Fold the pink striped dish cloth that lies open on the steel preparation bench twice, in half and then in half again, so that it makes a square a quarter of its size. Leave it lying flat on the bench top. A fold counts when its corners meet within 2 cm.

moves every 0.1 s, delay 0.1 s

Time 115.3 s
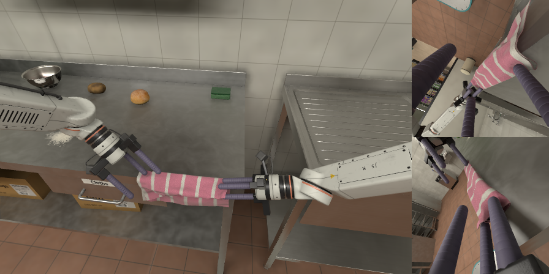C541 R510630345407529520522502598038e612534288 L456625347561576477473547584099e384518289

R500504499
R500504499500500499503
R500506497506499499500
R500507496512498499506
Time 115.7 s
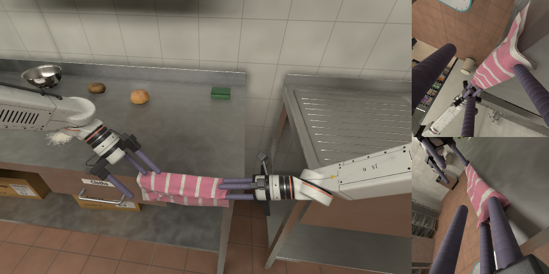C541 R510631345406529521521497598041e614536288 L456625347561576477473547584099e384518289

R501508497515497499500
R500508497515498499504e507513502
R500508497514501499500e509515500
R499508498514504499503
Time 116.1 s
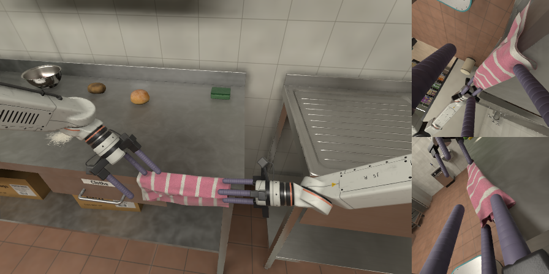C541 R510633344406523525519474595048e618542287 L456625347561576477473547584099e384518289

R498507498513507499500
R497507499511510500505e512522498
R497507499509511500500e507518501
R496506500509512499500e505519502
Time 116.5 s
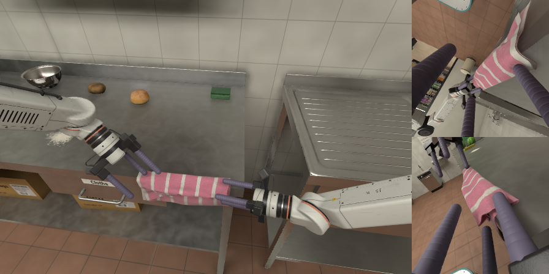C541 R509634344411517541531456584058e624551286 L456625347561576477473547584099e384518289

R496506500507513499500
R496505500504515500500
R497504501502516500500
R498504502500517500500
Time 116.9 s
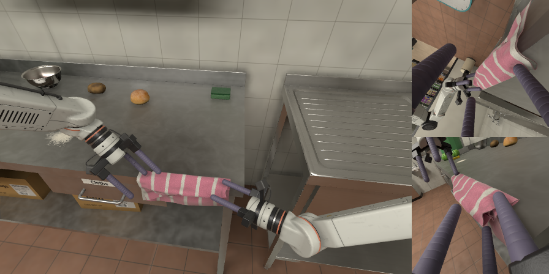C541 R507635345422512561548449571058e626560287 L456625347561576477473547584099e384518289

R497504503499517500500
R498504503499517501500
R499503502496514502493
R500501502493509505500
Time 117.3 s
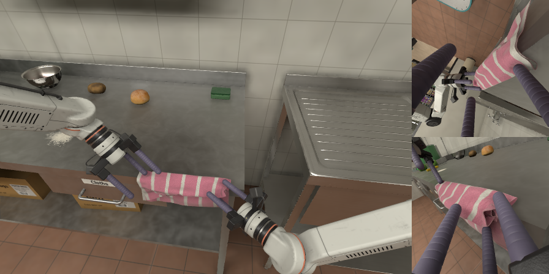C541 R507635346438511578564450558056e623567291 L456625347561576477473547584099e384518289

R502500501491505508490
R502500501489503511500
R502500500487502512493
R503499501487502513500
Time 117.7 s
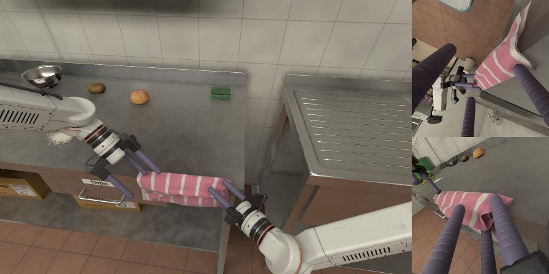C541 R507632347440512579573468560040e626570288 L456625347561576477473547584099e384519289

R501500500487501514500
R501500500487501513500
R501500500487501513504
R501500500487501514500
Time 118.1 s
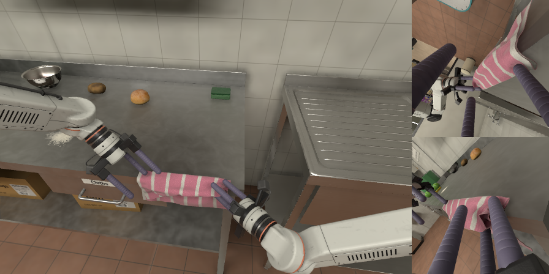C541 R507631348439513578578493562039e629572285 L456625347561576477473547584099e384519289

R501499499486500513506
R501499499486500513500
R500500499488500512506
R499500498489499510500
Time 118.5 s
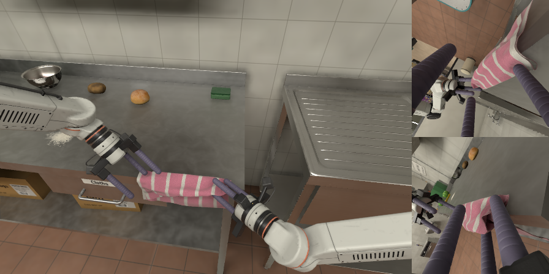C541 R507629348437514576577518561051e632574281 L456625347561576477473547584099e384519289

R500500498490499508506
R498500497491499507500
R498501498492499506507
R498501497493499505500
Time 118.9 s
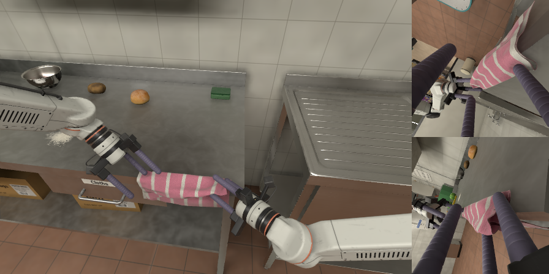C541 R507627347434515574574533559063e634574279 L456625347561576477473547584099e384518289

R499501497493499505507
R498501497493498505500
R499502498494498503500
R499503498496499502500
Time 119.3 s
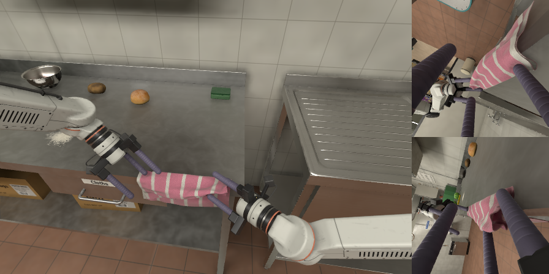C541 R506626347432516572571540558070e635573278 L456625347561576477473547584099e384518289

hold
hold
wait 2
R500506497502497496490
R501509496506494492490
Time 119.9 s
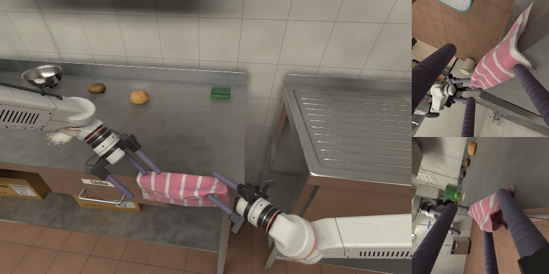C541 R506626347432516571571540559070e635573278 L456625347561576477473547584099e384518289

R501510497508493490490
R502510498509493490500
R501509497509493490492
R502509498509494490490
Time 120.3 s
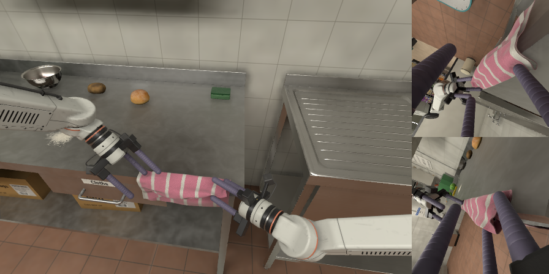C541 R507629346427516567569519570054e635571277 L456625347561576477473547584099e384518289

R501508498509495490495e499499501
R502508499510495491490e499501501
R502508500510495491495e498500502
R502508500511496490490e497496504
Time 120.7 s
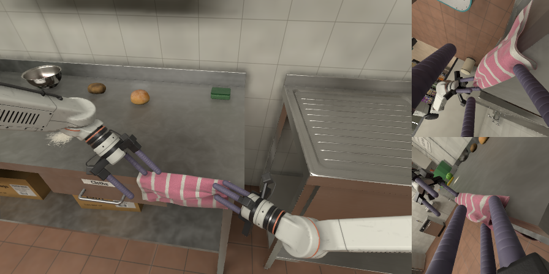C541 R508631346425515564564496577039e635570277 L456625347561576477473547584099e384519289

R502508500511497490490e498495504
R502507501509497492490
R503505502505498495500
R502505501500499497497
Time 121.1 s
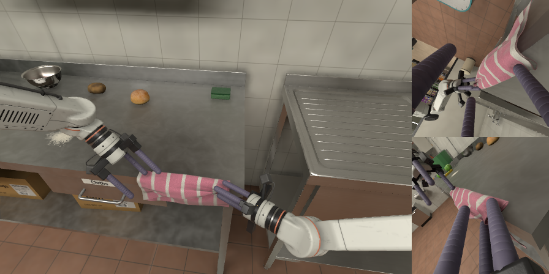C541 R509632346423514563559475577029e634568278 L456625347561576477473547584099e384518289

R503504502496500501500
R503502502491500504493
R503502502487500507500
R502502501485501509500
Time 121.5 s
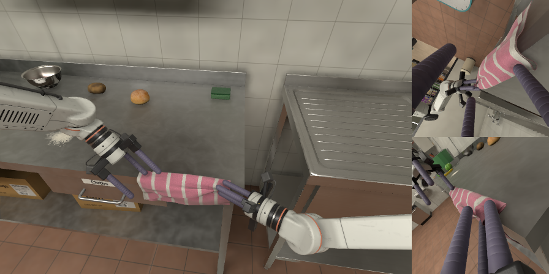C541 R509631347423515562559482579022e635569277 L456625347561576477473547584099e384519289

R502501501484501509500
R502501502484501509500
R502501502484502509500
R501501501484503509503
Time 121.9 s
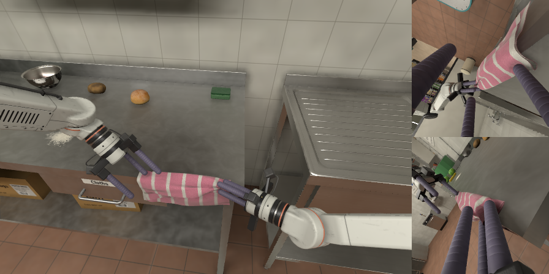C541 R510630348421516559561508579022e637571274 L456625347561576477473547584099e384519289

R501501501484502509500
R501501501485502509504
R501501501485503509500
R501501500485502509507
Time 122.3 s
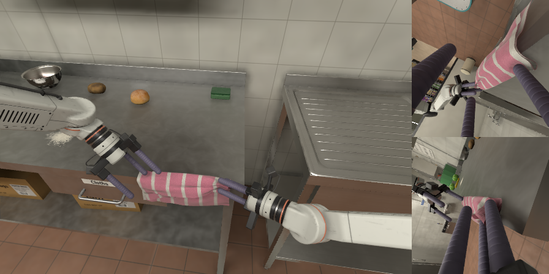C541 R510629349421517559561532572025e639573272 L456625347561576477473547584099e384518289

R500501499488500507500
R500502498491499504507
R499502497494498502500
R499503497495497502507
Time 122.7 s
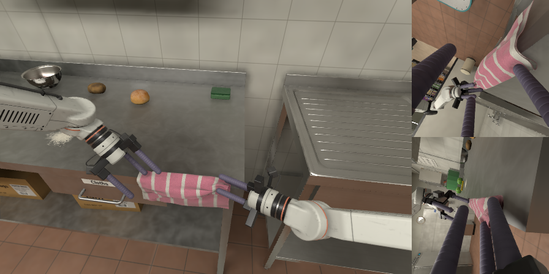C541 R510627349419518556557547567038e640576270 L456625347561576477473547584099e384519289

R498502496495497502500
R499503496496497501508
R498503495498497499500
R498504496499497498506
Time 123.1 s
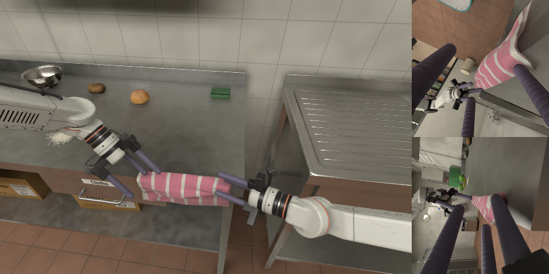C541 R509626347416517552553550568051e641579268 L456625347561576477473547584099e384519289

R498504495500497498500
R498504495500497499508e501510497
R498503494499497499500e501508497
R499504495499497498507e500505498
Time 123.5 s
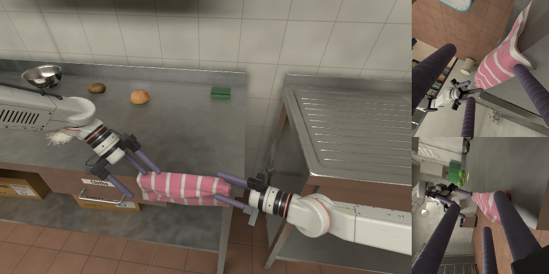C541 R509625346415517549551547572064e642581266 L456624347561576477473547584099e384518289

R498504494500497498500e498500502
R498505494501497498506
R497505494502497498500
R497505494502497497507
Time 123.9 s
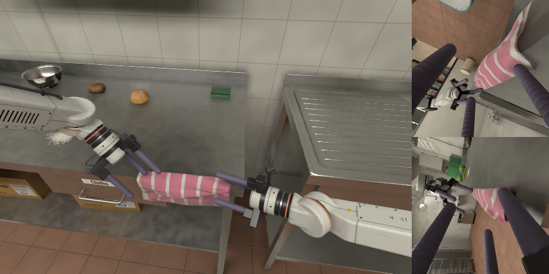C541 R508625344413517546549542576076e642580266 L456624347561576477473547584099e384518289

R497505493502497497500
R498506495502497497500
R498505496
hold
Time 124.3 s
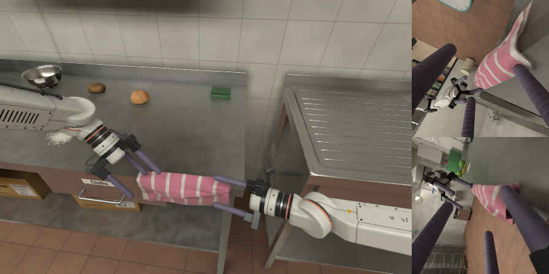C541 R508626342412518544547535581083e641578267 L456624347561576477473547584099e384518289

hold
R499503498498500500500
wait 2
R499503500498500500506 L501503500
R499502502497500499511 L501503503
